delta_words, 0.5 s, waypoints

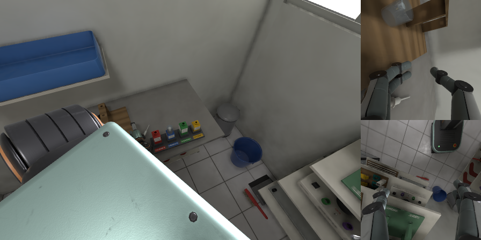R 516 507 -84, 0 100 0, -77 0 64, 126, tips 0 -75 146, 12 74 147, -12 74 147. L -297 803 497, -47 37 80, 3 -90 43, 38, tips 0 28 146, 12 -27 146, -12 -27 146. Base. Head 40 55. Camera 875, 0 82 57, 100 0 0

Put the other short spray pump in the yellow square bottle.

R near 1 tipaway 0i500500500m500500500 L right 32 down 13 near 29 tipnear 13 cw 38 tipleft 44 close 1t500500500i500499500m500501500 B500500500 E499500
